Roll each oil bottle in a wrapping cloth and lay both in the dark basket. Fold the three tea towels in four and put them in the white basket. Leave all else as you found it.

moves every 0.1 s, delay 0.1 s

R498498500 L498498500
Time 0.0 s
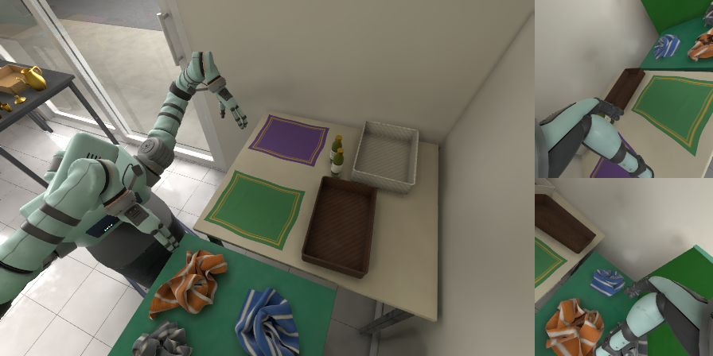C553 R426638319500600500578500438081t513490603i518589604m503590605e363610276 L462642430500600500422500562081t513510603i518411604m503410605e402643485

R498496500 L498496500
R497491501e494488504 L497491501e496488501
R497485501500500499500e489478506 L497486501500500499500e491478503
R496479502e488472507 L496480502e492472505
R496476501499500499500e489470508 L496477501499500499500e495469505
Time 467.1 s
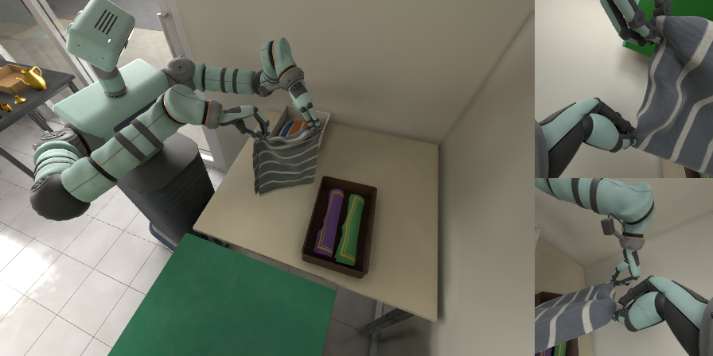C553 R491605368551584483583457534000t514534603i518546605m501545605e394592320 L526609380546586478480534592000t513470605i519457606m505458606e489629462

Le498505491
Re500500500
hold
hold
hold
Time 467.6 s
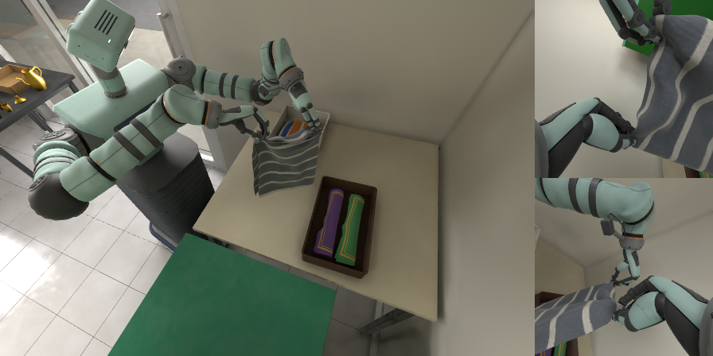C553 R491605368551584483583457534000t514534603i518546605m501545605e394592320 L526609379546586479480534592000t513470605i519457606m505458606e488632457

hold
B500500504
B500499513
B500498526
B501498539
L499498501 B501498551
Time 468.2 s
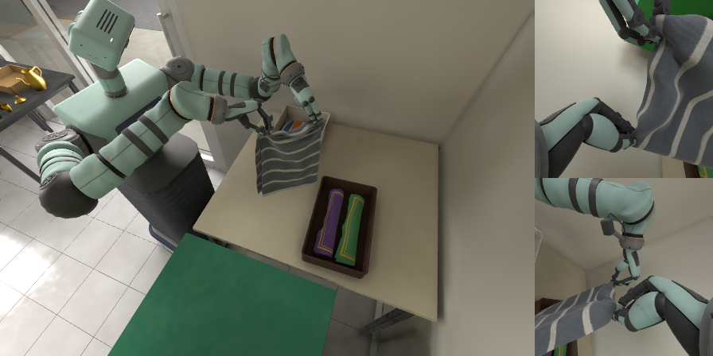C553 R494605375552584486581457539000t514534603i518546605m501545605e398592321 L528609388548586481474534591000t513470605i519457606m505458606e487632462

B500497560
B500496567
B501496572
B501496574
B501496574
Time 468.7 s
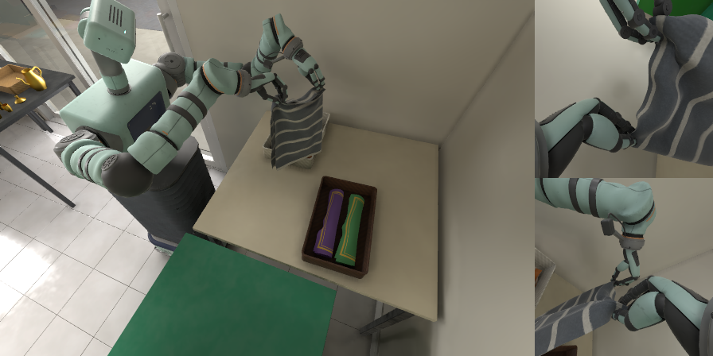C553 R505605407554584499569457558000t515535603i518546605m501544604e423592331 L534609429551586494453534581000t513470605i519457606m505458606e477632489

B501496571
B501496566
Rm503488494 B500497558
B500498548
Ri498474485 B500498537
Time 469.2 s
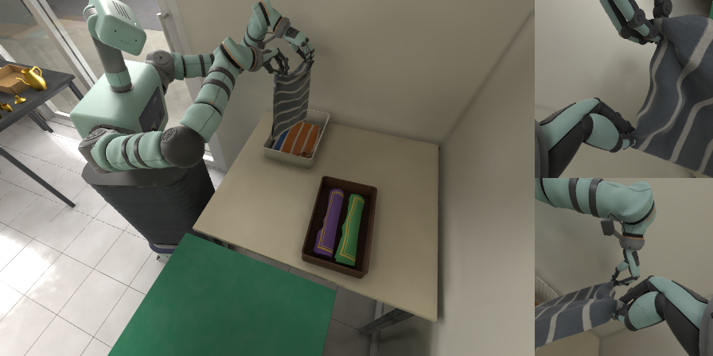C553 R507605442552584512553457573000t515535603i518546605m503544605e448592349 L531609470551586506434534567000t512470605i519458606m505458606e459632515

Rm500487493 B500498524
B500499511
hold
hold
Ri498474485
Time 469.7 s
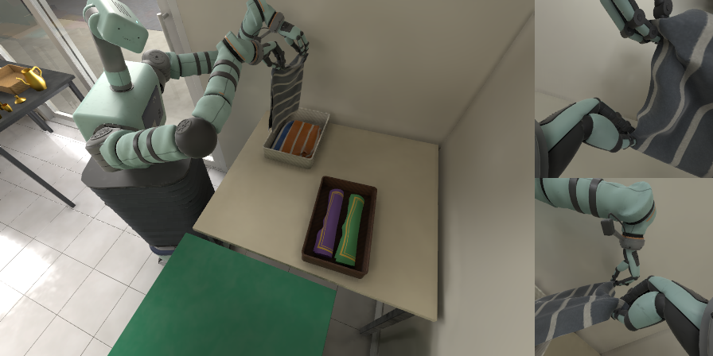C553 R506605450552584515548457576000t516535603i518546605m505543605e454592355 L528609480550586509430534563000t512470605i519458606m505458606e452632522

hold
hold
hold
hold
hold
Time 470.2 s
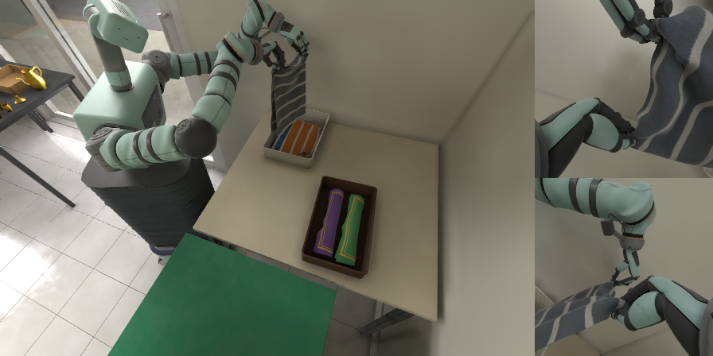C553 R506605450552584515548457576000t516535603i518546605m505543605e454592355 L528609480550586509430534563000t512470605i519458606m505458606e452632522

hold
hold
hold
hold
hold
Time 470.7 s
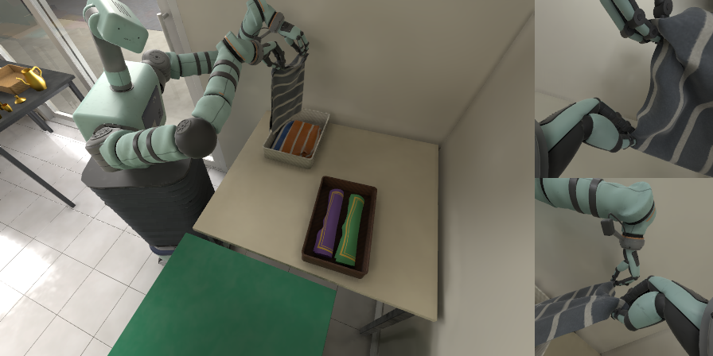C553 R506605450552584515548457576000t516535603i518546605m505543605e454592355 L528609480550586509430534563000t512470605i519458606m505458606e452632522

hold
hold
hold
hold
hold
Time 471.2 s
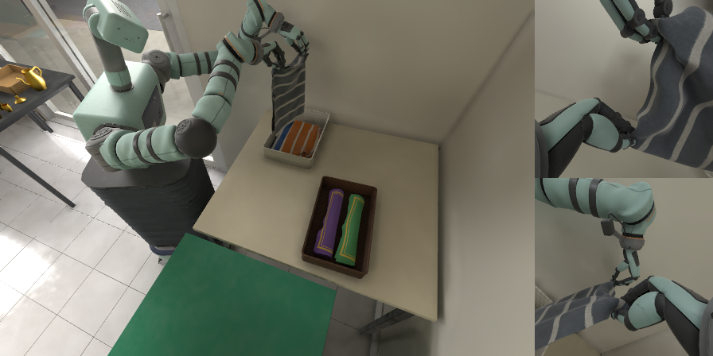C553 R506605450552584515548457576000t516535603i518546605m505543605e454592355 L528609480550586509430534563000t512470605i519458606m505458606e452632522

hold
hold
hold
hold
hold
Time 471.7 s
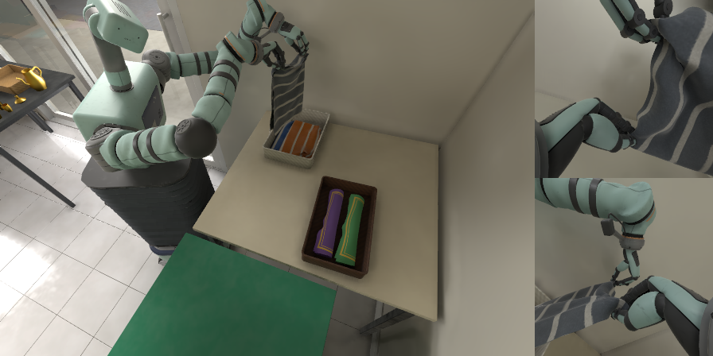C553 R506605450552584515548457576000t516535603i518546605m505543605e454592355 L528609480550586509430534563000t512470605i519458606m505458606e452632522

hold
hold
hold
hold
hold
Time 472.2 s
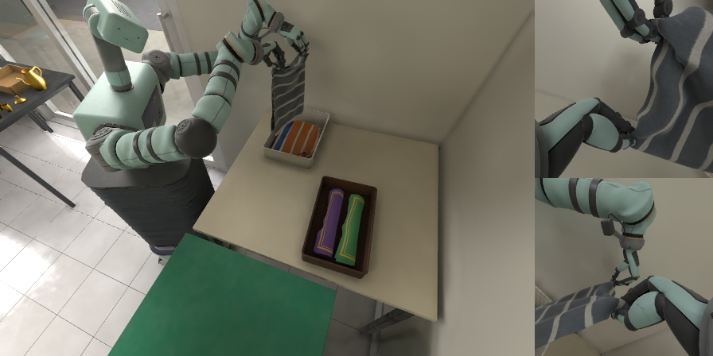C553 R506605450552584515548457576000t516535603i518546605m505543605e454592355 L528609480550586509430534563000t512470605i519458606m505458606e452632522

hold
hold
hold
hold
R509503501498499499500 L506503503498499499500
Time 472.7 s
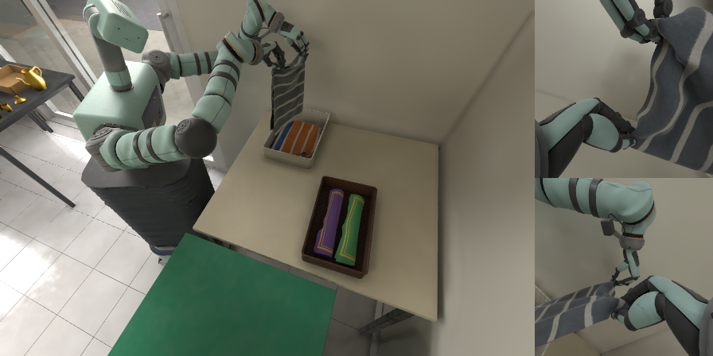C553 R506605450552584515548457576000t516535603i518546605m505543605e454592355 L528609480550586509430534563000t512470605i519458606m505458606e452632522

R520508502496498499500 L514508506496497499500
R524511503495497499500 L518510507495497499500
R523510502495497498500 L517509506495497498500
R521509501494497498500 L515508504495497498500
R518508500494497498500 L513507503495497498500
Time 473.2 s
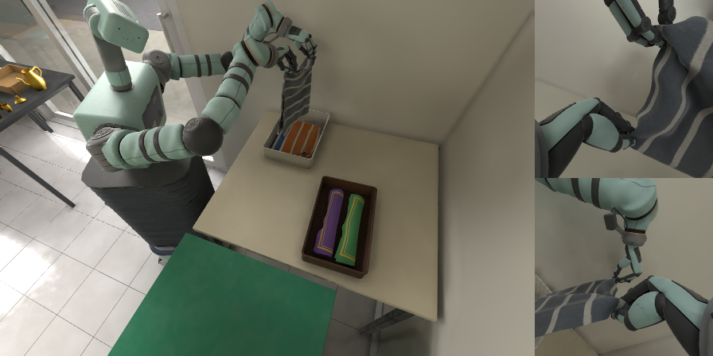C553 R518610451552584511544462582000t516535603i518546605m505543605e456595360 L536614483551586505428540557000t512470605i519458606m505458606e452635520

R516507498495497499500 L511506501495497498500
R515507497496497499500 L510506499495497498500
R513506495497498498500 L509506497496497498500
R512506494 L509506496498498498500
R511506493499499498500 L508505495499498498500
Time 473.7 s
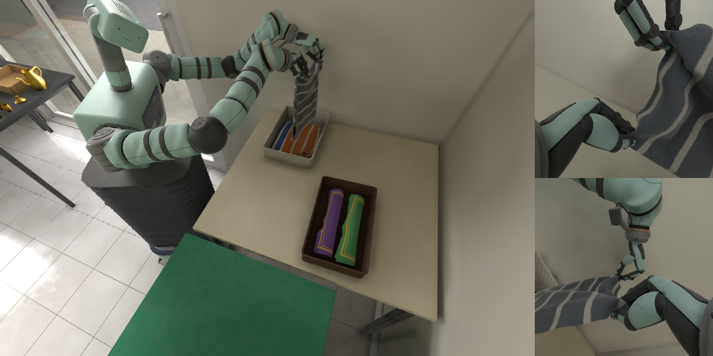C553 R527615450554584506539469587000t517535603i518546605m505542605e458598364 L543619483554584500427547549000t512470605i519458606m505458606e452639518

R510506493499498498500 L507505495
R510505494499498499500 L507505495500499499500
R510505494499499499500 L507505496499498498500
R509505495499499498500 L506504496499498498500
R508505496499498498500 L506504496499498499500
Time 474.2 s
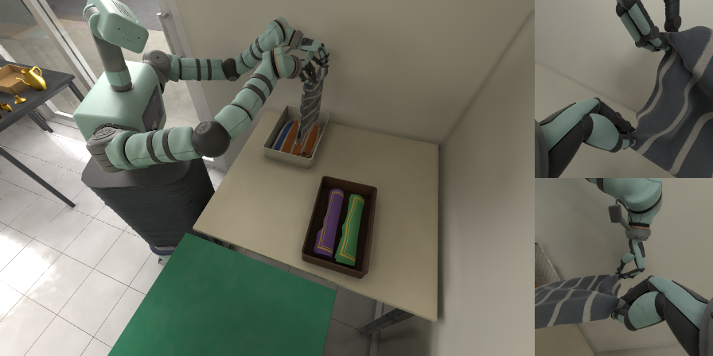C553 R534619447556583506536469588000t517535603i518546605m505542605e459602365 L548622481556583501426549546000t512470605i519458606m505458606e453640515

R508504495 L506504496499498499500
R507503495499499499500 L506504496499499498500
R506503496499498499500 L505503497499499498500
R504502497499498499500 L504502497499498499500
R502501498500499499500 L502501498
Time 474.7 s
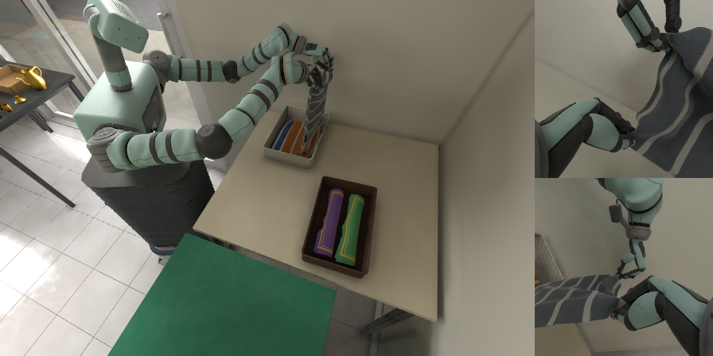C553 R538622445557582507532470590000t517535603i518546605m505542605e460605366 L552625479558582501426552543000t512470605i519458606m505458606e453641513

hold
hold
hold
hold
hold
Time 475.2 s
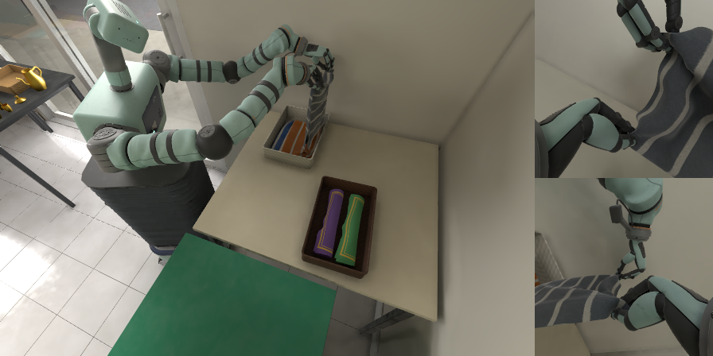C553 R539622445558581507531470590000t517535603i518546605m505542605e460606366 L553626479558582501426552543000t512470605i519458606m505458606e454641512

R497497500 L498497500
hold
hold
hold
hold
hold
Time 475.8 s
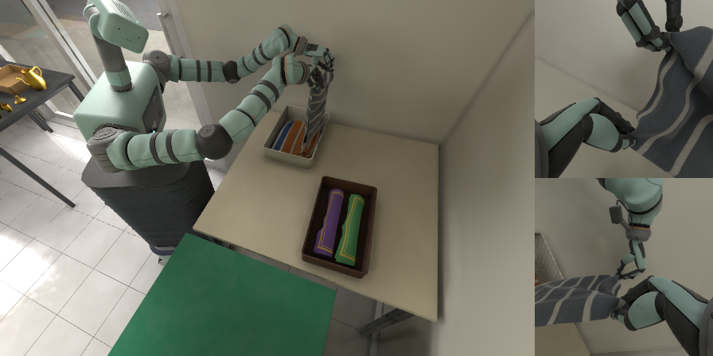C553 R539622445558581507531470590000t517535603i518546605m505542605e460606366 L553626479558582501426552543000t512470605i519458606m505458606e454641512

hold
hold
hold
R498501499499499500500 L497501499499499500500
R497505498498498501500 L494504499498498500500
R496507498498497501500 L492506500498497501500
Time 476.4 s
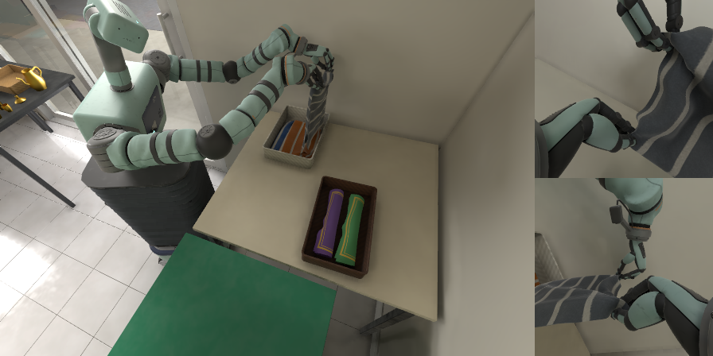C553 R539622445557582507531471590000t517535603i518546605m505542605e460606366 L552626479558582501426552542000t512470605i519458606m505458606e453642512

R496507498498497501500 L491506500498497501500
R493508499499498503500 L490507501499498502500
R489508502500499504500 L487508503500500504500
R484509504500500504500 L484509504500500505500
R481510506499500504500 L482510506500500505500
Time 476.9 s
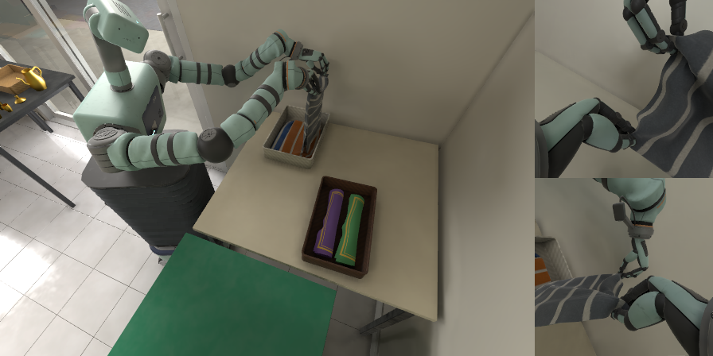C553 R536628445553584507528474592000t517535603i518546605m505542605e460608365 L548631480555584501422550538000t512470605i519458606m505458606e451647514

R480510507499500505500e499499498 L481511507500500505500
R480511507500500505500 L481511506499500505500
R481512506500500505500 L483512506500500504500
R482513506500500504500 L484512506500500504500
R482513506500500504500 L483513506500500505500
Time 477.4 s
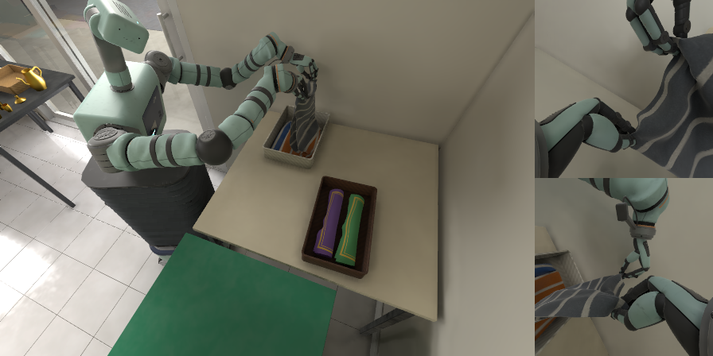C553 R526635449546589506531477592000t517535603i518546605m505542605e460608363 L538638484547588501418544538000t512470605i519458606m505458606e446653519

R482514506500500504500 L483514506500500504500
R483515506500500504500 L483515506500500504500
R483515506500500505500 L483515506500500504500
R483515506500499504500 L484515506500500504500
R483515506500499504500 L484515506500500505500e489510503
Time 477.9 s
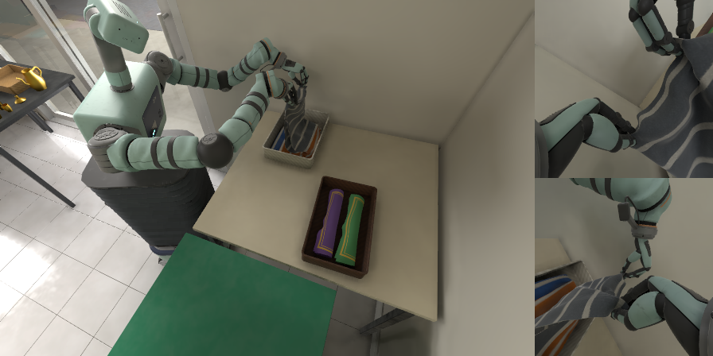C553 R517644453539592506533480592000t517535603i518546605m505542605e460611363 L529647487540591501415537538000t512470605i519458606m505458606e440659524

R483515506500500505500 L484515505499500505500
R484516505499500506500 L483515505499500506500
R484516505499499506500 L483515506500499506500
R484515506500499506500 L484515506500499506500
R484515506500499506500 L485515506500499506500
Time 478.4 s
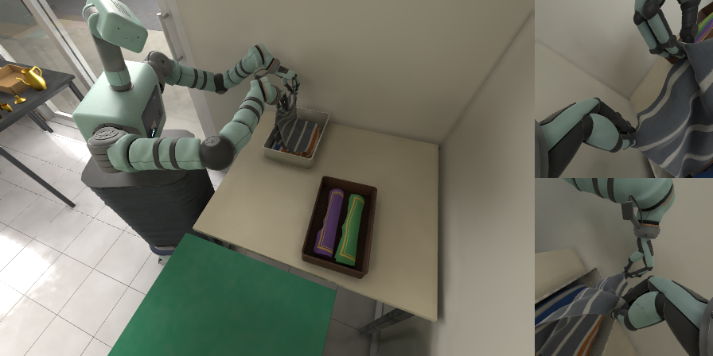C553 R508653456530595506533484593000t517535603i518546605m505542605e460614364 L520657491531595500412529537000t512470605i519458606m505458606e433664528

R484516505500500505500 L484516506500500506500
R484516505499500505500 L483516506500500506500
R486514505499499505500 L485514505499499505500
R491508503500499504500 L491508503499499503500
R496502500 L496502500500500502500
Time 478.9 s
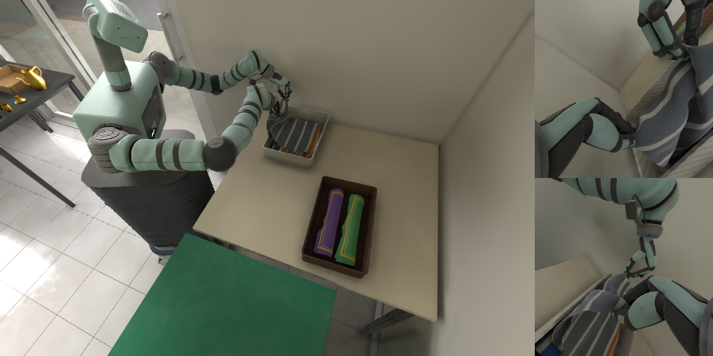C553 R500663460521598505534488593000t517535603i518546605m505542605e461618366 L512666495521598499409520535000t512470605i519458606m505458606e427667532

hold
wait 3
R499498499
hold
hold
R505499497499502498500 L506498497499500500500
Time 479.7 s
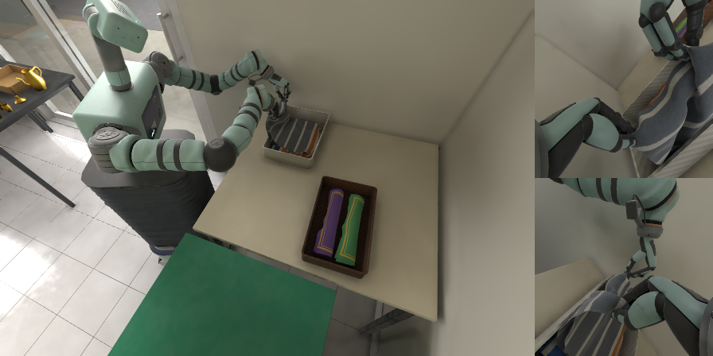C553 R500664460519598505534488593000t517535603i518546605m505542605e461619366 L511667495520598499408519535000t512470605i519458606m505458606e426668532

R510500496497503497500 L513498496498500501500
R512501496496503498500 L515500496497499501500
R513501496496504498500 L515500495497499501500
R512502496496504497500 L515500495497500501500
R513503495497503497500 L515500495497500500500
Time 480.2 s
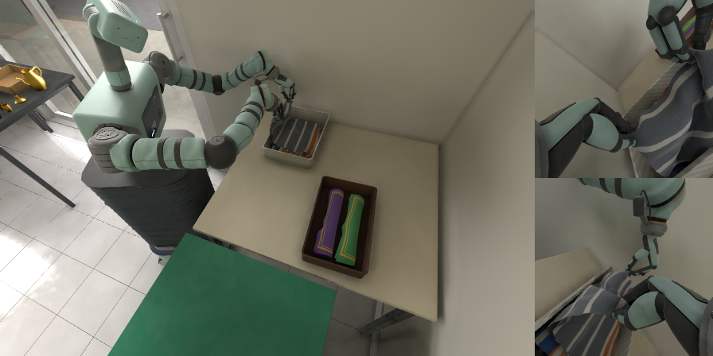C553 R505665459522598499538492592000t517535603i518546605m505542605e461618369 L518668493518598496408518534000t512470605i519458606m505458606e431666529

R514504494498502498500 L515501494
R515505494 L516503494
R516507493 L516506494
R516508493 L516508494500499500500
R515510493 L515508494
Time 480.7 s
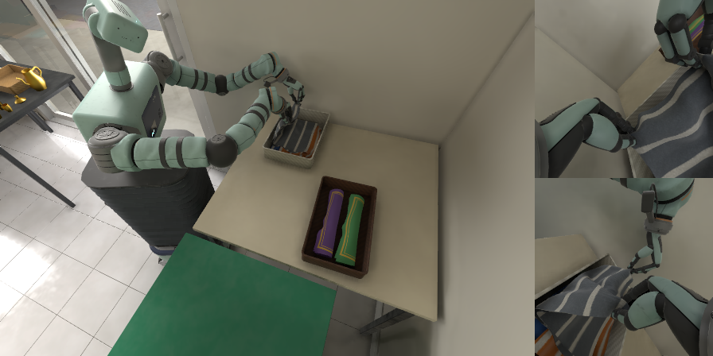C553 R514668456525597495541494591000t517535603i518546605m505542605e461620371 L527670491517598493408518534000t512470605i519458606m505458606e436664524

R514511493 L514509495
R513511494 L513510495
R513512494 L512511495
R512513495 L512511495
R511514495 L511513495
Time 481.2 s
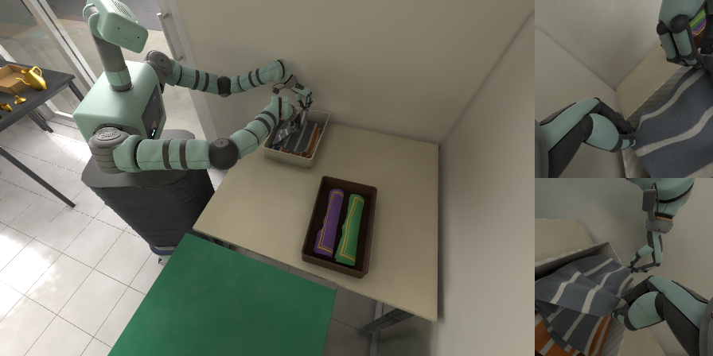C553 R523675453524597495541494591000t517535603i518546605m505542605e460626374 L535677488517598493407518533000t512470605i519458606m505458606e440662518

R509515496 L509514496
R508513496 L507512497
R505512496 L506510497
R504511496 L505510497
R503510497 L504510498
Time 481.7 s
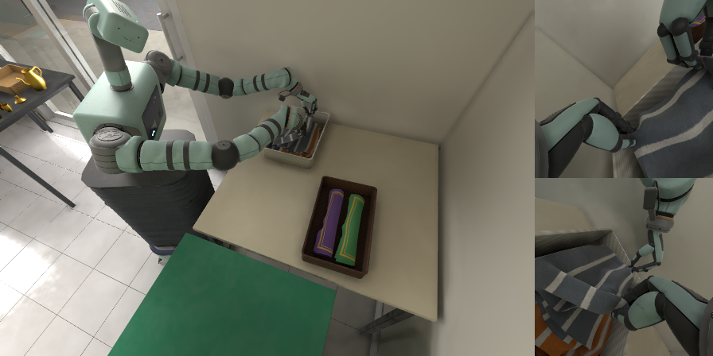C553 R528684451524597495541494591000t517535603i518546605m505542605e459632378 L541685486517598493407518533000t512470605i519458606m505458606e443662514

R503510497 L503509498
R502509497 L502508498
R500508498 L501507498
hold
R498500499
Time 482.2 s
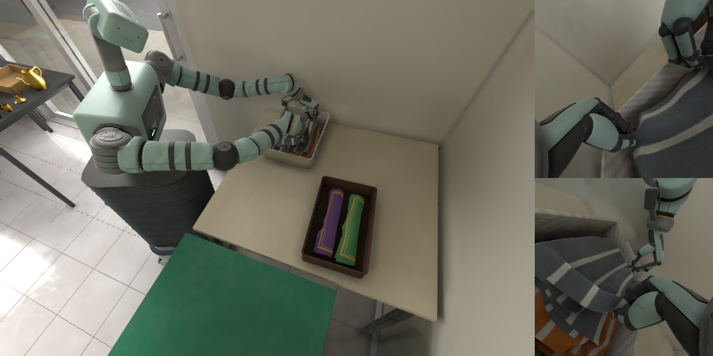C553 R531690450525597495541494591000t517535603i518546605m505542605e458636381 L543691485517598493407518533000t512470605i519458606m505458606e443662512

hold
hold
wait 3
R497497499
hold
hold
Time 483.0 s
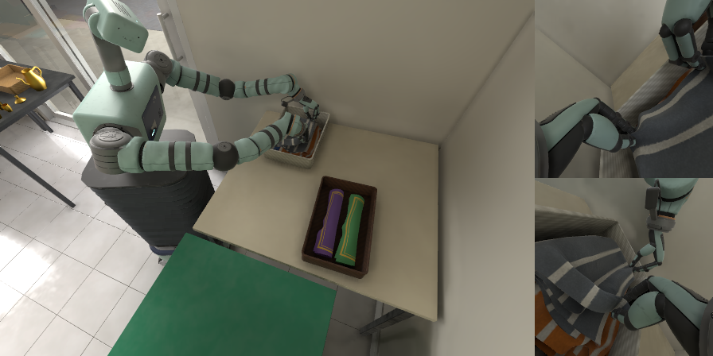C553 R531690450525597495541494591000t517535603i518546605m505542605e458636381 L543691485517598493407519533000t512470605i519458606m505458606e443662512

hold
R499501498500500501500 L499501499
R499504498 L500503499501500501500
R499506498501500501500 L500503499501500502500
R499506497501500501500 L500503499
R499505497501500501500 L500503498500500501500
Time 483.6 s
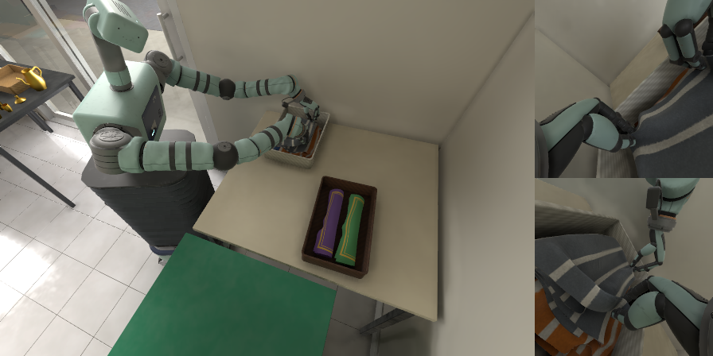C553 R531693449523597496541494591000t517535603i518546605m505542605e458637383 L544693485516599494407517533000t512470605i519458606m505458606e444661511

R499504498501500501500 L499503498501500501500
R498502498500500501500 L499501499501500501500
hold
hold
L498498499
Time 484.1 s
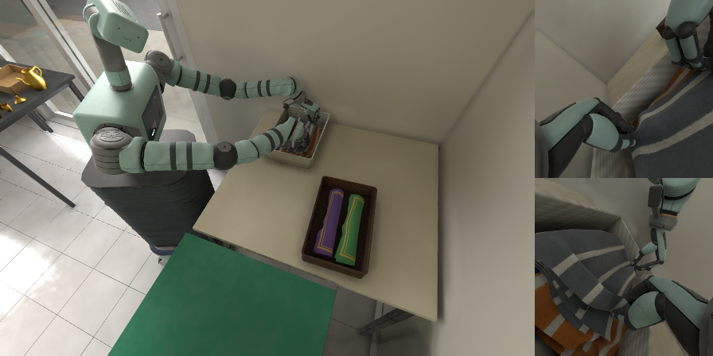C553 R531695449521598497541494591000t517535603i518546605m505542605e457639385 L544695485514599494407515533000t512470605i519458606m505458606e445660510

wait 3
R497498497t501530482i498477487m499492494 L500498499t503478491i497513494m499508495
R496498496t498512494i499493495m499504498 L501498498t502490496i498502498m498499498
R496498495t496488501i500511500m499513500 L501498498t501504499i499489500m498489499
R496498495t496478502i500518500m500517501 L501498498t501509499i499486500m498488499
R496498495t496475501i500518500m500520501 L501498498500500501500t501512500i500486499m499487499
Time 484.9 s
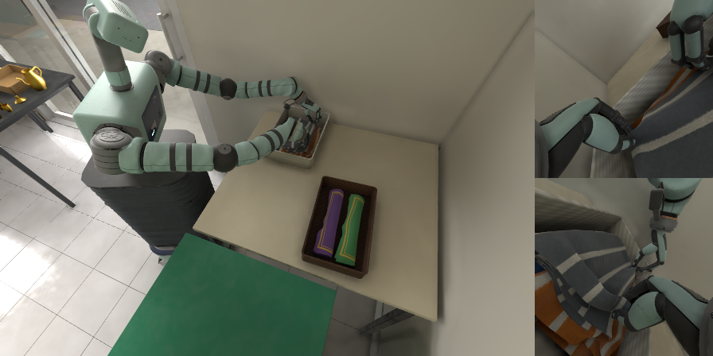C553 R531696448522598496541494591006t515532603i518551605m504550604e457639383 L545695485514599495407515534006t512470604i518452605m504451605e446660509

R496498495t499485501i500511500m500513501 Lt500508500i500492500m500493500
R497498496t500495500i500503500m500506500 L500498499t500503500i500497500
R497498497m500501500e501498499 L500498499
R497498496t500501500i500499500m500499500 L500498499i500501500
R497498496 L500498499
